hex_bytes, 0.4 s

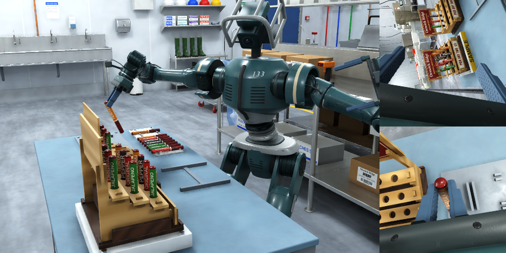R -329 328 1578, -54 80 -24, -41 0 91, 17. L 436 200 1124, -89 34 31, 23 91 -35, 110. Base. Camera 567, 0 26 97, 100 2 0

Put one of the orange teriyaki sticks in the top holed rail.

A4F3D9826801AEF807E17800800800800800800000800800800
